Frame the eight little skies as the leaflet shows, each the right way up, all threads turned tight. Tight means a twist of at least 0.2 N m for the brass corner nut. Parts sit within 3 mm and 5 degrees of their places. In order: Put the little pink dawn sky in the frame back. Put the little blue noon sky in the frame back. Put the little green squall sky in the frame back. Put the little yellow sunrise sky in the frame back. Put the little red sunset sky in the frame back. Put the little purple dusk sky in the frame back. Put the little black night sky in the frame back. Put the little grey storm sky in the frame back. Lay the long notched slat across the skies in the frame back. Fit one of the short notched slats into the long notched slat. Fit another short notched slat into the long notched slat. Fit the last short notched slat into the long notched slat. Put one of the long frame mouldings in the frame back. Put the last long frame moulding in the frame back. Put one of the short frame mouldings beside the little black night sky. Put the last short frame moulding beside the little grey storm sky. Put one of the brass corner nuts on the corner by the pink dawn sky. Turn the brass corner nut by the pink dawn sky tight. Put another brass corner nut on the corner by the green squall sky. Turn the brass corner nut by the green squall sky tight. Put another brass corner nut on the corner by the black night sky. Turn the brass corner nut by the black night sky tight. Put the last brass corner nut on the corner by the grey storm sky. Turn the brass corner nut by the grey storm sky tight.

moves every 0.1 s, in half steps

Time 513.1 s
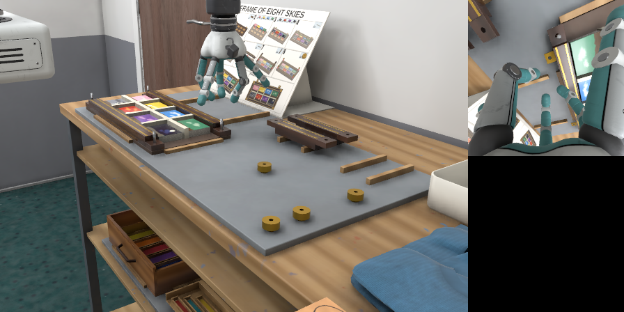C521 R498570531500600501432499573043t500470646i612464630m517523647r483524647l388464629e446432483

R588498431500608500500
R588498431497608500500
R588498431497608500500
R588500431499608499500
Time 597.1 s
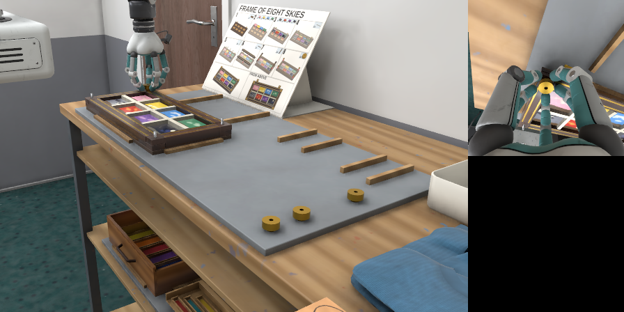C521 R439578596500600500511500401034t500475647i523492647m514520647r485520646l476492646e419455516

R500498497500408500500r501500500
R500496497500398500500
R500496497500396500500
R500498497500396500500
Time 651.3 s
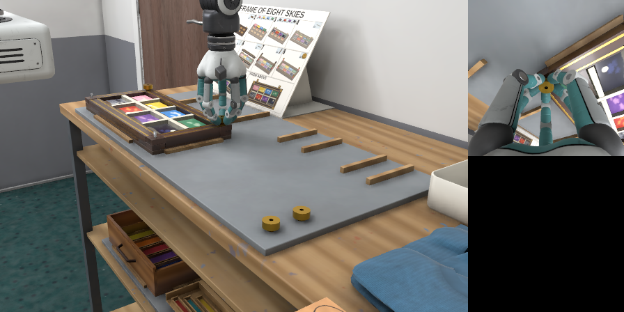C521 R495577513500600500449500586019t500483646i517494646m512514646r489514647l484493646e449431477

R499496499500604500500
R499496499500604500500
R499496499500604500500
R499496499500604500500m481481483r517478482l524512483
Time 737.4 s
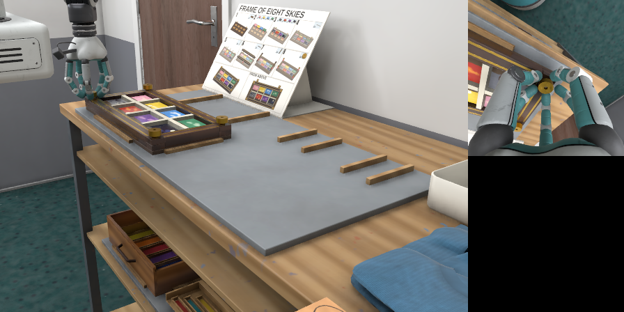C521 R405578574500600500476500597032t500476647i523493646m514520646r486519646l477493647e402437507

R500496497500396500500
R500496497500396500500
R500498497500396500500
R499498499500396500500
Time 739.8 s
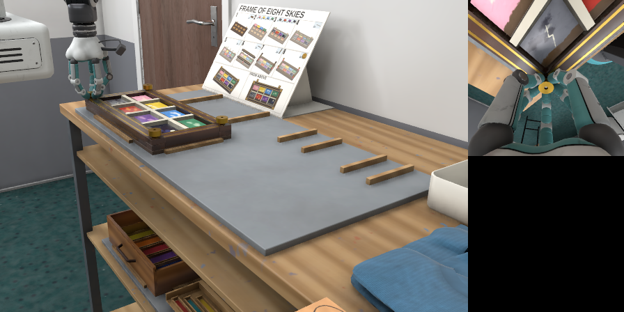C521 R405578574500600500405500470020t500482647i518494646m512513646r490515646l483496646e402437507

R500496497500560500500
R498496496500550500500t500515492i481507489m485487489r510483489l521501489
R498496496500546500500t500517490i479508486m484484486r511481486l523502486
R500496497500546500500t500519489i477508485m482482484r513479485l526503484
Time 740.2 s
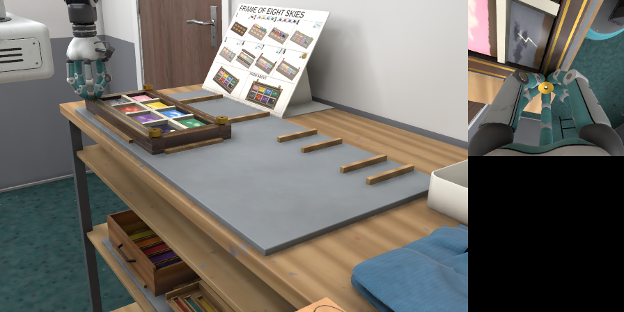C521 R405578574500600500400500510019t500482647i518494646m511514646r490514646l482495646e402437507

R500496497500546500500i476509484r514478484l527503483
R500496497500548500500i476508484
R500496497500548500500r514479484
R500496497500546500500
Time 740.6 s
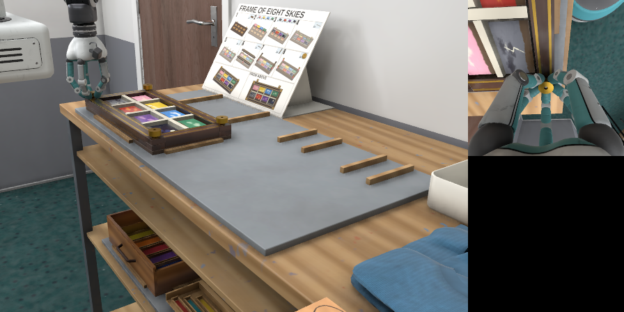C521 R405578574500600500410500543019t500482646i518495646m511513646r490514646l483495646e402437507

R500496497500546500500
R498496496500548500500
R498496496500548500500t500519488m481482483l527501483
R498496496500546500500
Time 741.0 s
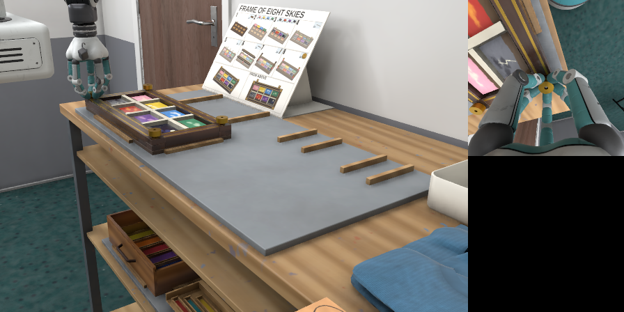C521 R405578574500600500430500571019t500482646i517492646m514512646r493515646l483496646e402437507

R498496496500546500500i477511484m477485483r509477484l527499483
R498496496500536500500
R497496497500524500500i478514484m474487483r506474484l525501485
R497494497500520500500t501519489i480515485m473487483r505473484
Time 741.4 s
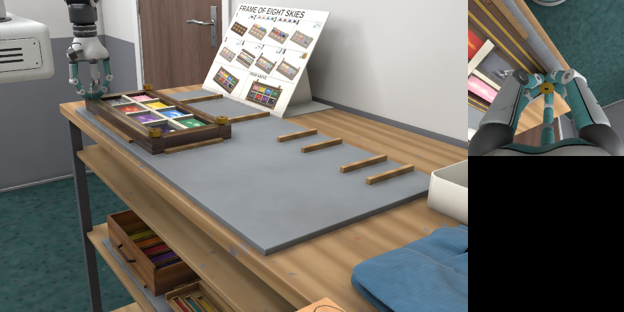C521 R405578573500600499450501587020t500483646i515491645m515510646r495517646l484495646e402437507

R499494499501518501500t501519488i481516485m473488483r504472483l526500484
R499496499501518501500
R499496499500518500500t501519489i483517486m472490483r503471483l528498483
R499494499500518500500t501519489i484518486r502470483
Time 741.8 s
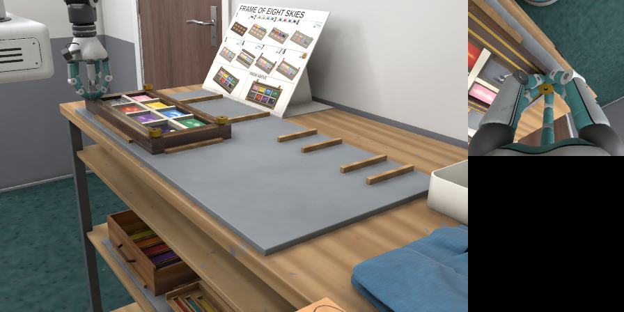C521 R405578573500600500461500592019t500483646i513491645m515509645r495518646l482496646e402437507

R500496500500518500500t501518489i485519486m471491483l529496482
R500498497500496500500t501518489i486520487m471492483r501469482
Rt501519489m470492483r500468482l530495482
Rt501518489i487520487r500468482
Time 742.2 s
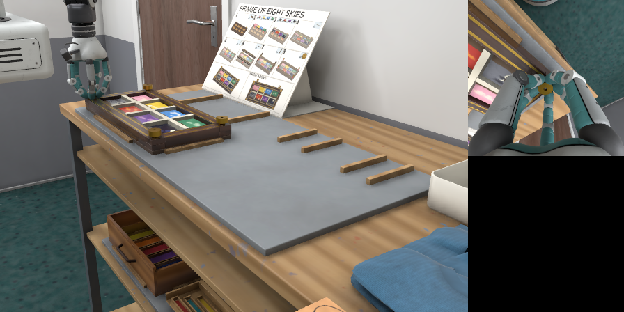C521 R404578573501600500460500592019t500483646i513492645m514510645r494517646l482495647e402437507

Rt501518489m471492484l530495482
Rt501518489i487520488l530495481
Rt501512493i490512492m480494490r501478489l521500488
Rt500503499i498503499m495499498r500494498l505500498
Rt500499500i500499500m501500500r500501500l500501500
Ri501500500m500501500l499500500
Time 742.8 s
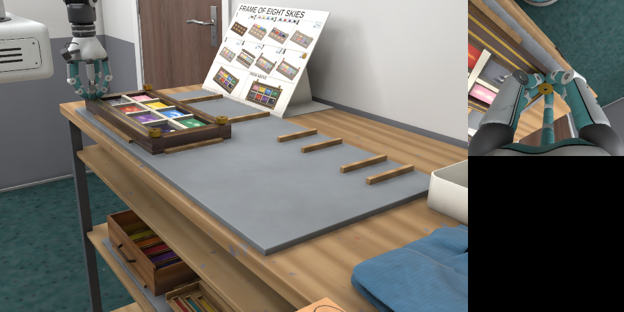C521 R405578573500600500461500592022t500482647i515491645m516510646r494519646l480495647e402437507

Rt500499500i501500500m499501500r499500500
Rm499502500r498499500
Rt500496499i503500499m500504499r496501499l497498499
Rt500494500i507500500m500507500r494502500l496498500
Ri509501501m500508501r493502500l496498500
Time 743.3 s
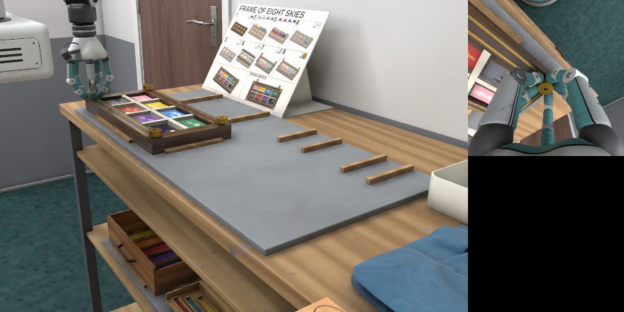C521 R405578573500600500462500592028t500478646i518491645m516514645r491520646l478493646e402437507

Ri506501501m499507501r495500500l498499500
Ri502501501m499503501r497499500
hold
R500496497
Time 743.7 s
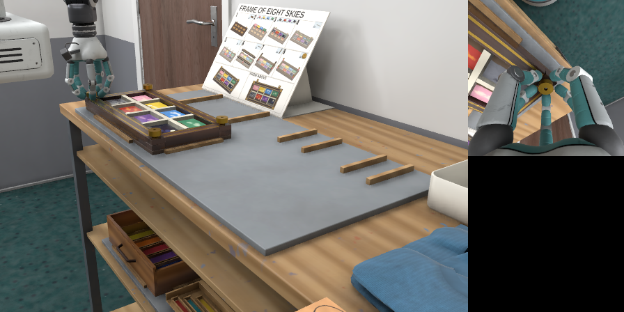C521 R405578573500600500462500592034t500475647i523492646m515520647r486520646l476492646e402437507

R500492497m499500500
R500488497
R500486497
R500488497
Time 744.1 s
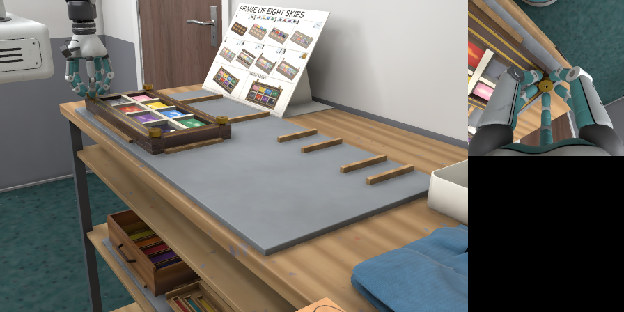C521 R405576573500600500462500592034t500475647i523492646m514520647r486520646l476492646e402436506

R500492497
hold
hold
R499490499t500499500i502500500m501501500r499501500l499500500
R500478494t500496500i505499500m503504500r497503500l496499500
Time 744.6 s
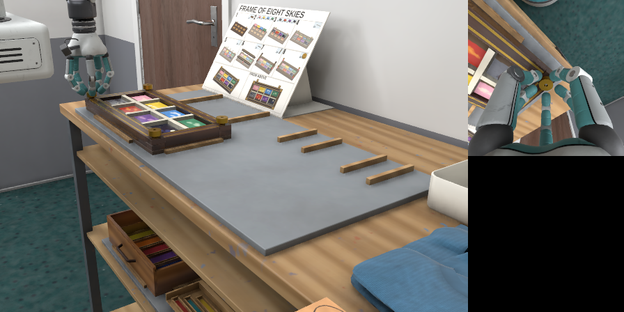C521 R405575573500600500462501592034t500475647i523492646m514520647r485520646l476492646e402435506

R508452485500502500500t500492500i508498500m505507500r495506500l493498500
R517428472500504500500t500490500i510497501m506509500r494508501l490497500
R536414446500510500500t500489500i511496501m507509500r493510501l489496500
R554412420500514500500t500489500i512496500m507509500r493510500l488496500
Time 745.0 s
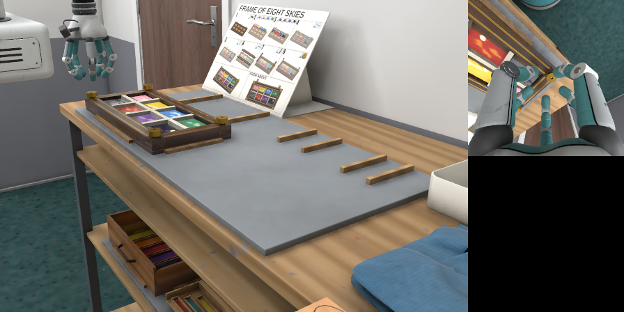C521 R409561567500600500465500594054t500465647i533490647m520528646r480528647l467490646e403425496

R568412402500518500500m505507500r495507500l492497500
R575416395500522500500i505498500
R574438392499524499500
R574462392497526500500
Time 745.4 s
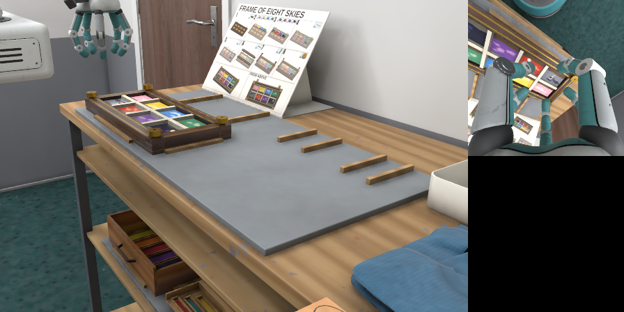C521 R424545546500600501480499598069t500457647i541487647m525535647r475534647l460487646e407411473

R576482390497530500500
R577494392499532499500
R576500390499534499500
R576500390499536499500
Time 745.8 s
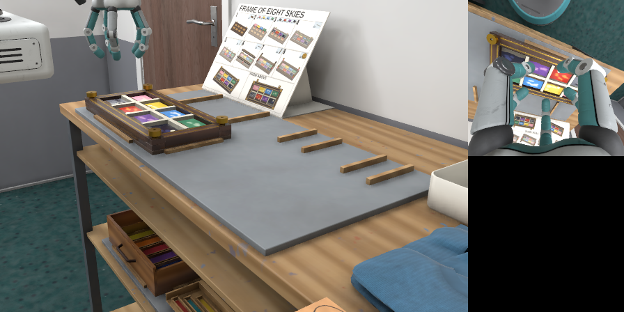C521 R440543523500600500503500600070t500457647i541486647m525535647r475534647l459487646e409407459

R576500390499538499500
R577500392499540499500
R577500392499542499500
R577500392499544499500
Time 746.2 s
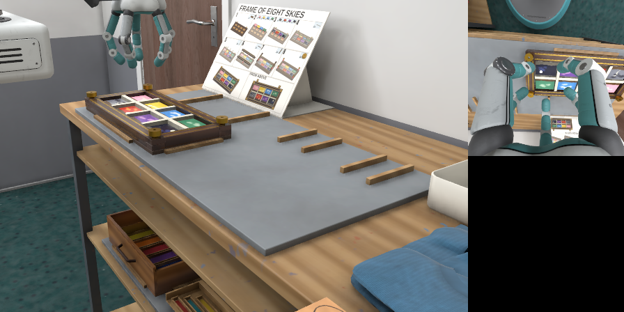C521 R456543500499600501532500595070t500457647i541486647m525535647r475534647l459487646e410405449

R576500390499544499500
R579500390499544499500
R579500390499544499500
R576500393497542500500
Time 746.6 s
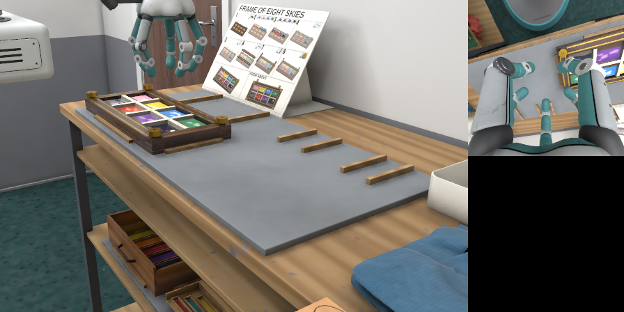C521 R473543477499600501561500579070t500457647i541486647m525535647r475534647l459487646e412405445

R567500404497538500500
R557500420499532499500
R539500446499520499500
R521500471499510499500
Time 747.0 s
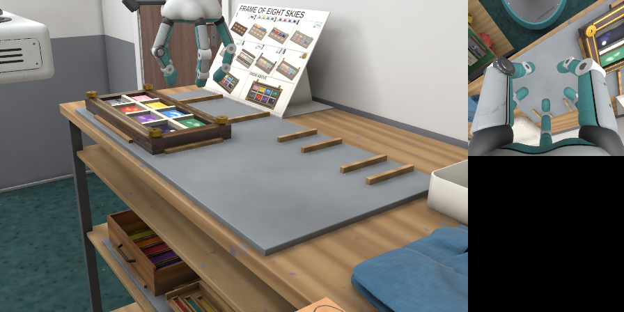C521 R484543460499600501577500564070t500457647i541486647m525535647r475534647l459487646e417406442

R508500488
hold
hold
hold
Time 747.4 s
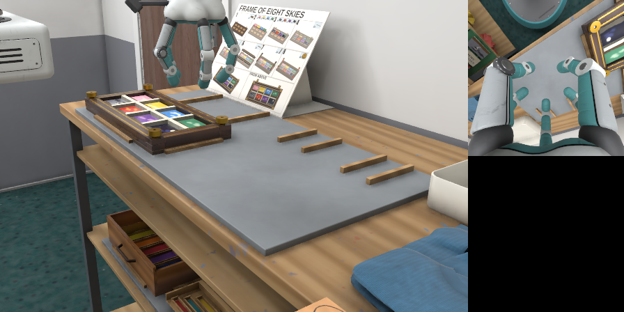C521 R485543459500600500578500562070t500457647i541486647m525535647r475534647l459487646e418406442

hold
R499500499
hold
R499500499
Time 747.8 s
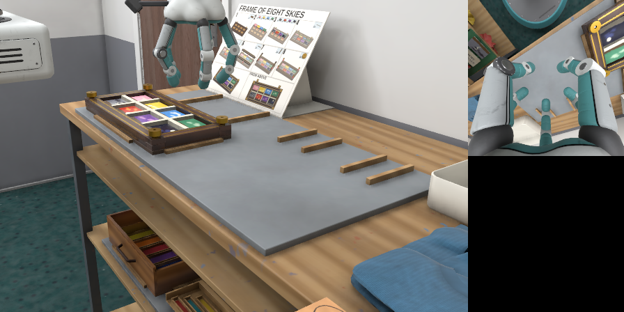C521 R485543459500600500578500562070t500457647i541486647m525535647r475534647l459487646e418406442

hold
hold
hold
hold
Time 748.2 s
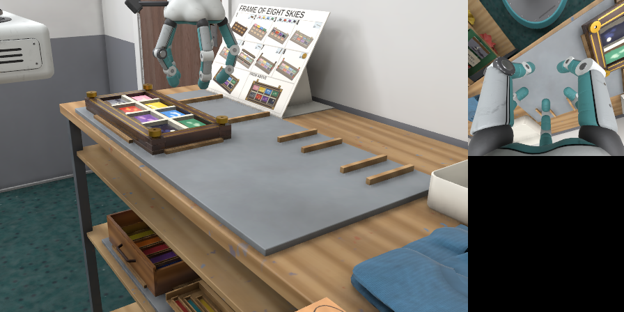C521 R485543459500600500578500562070t500457647i541486647m525535647r475534647l459487646e418406442

done
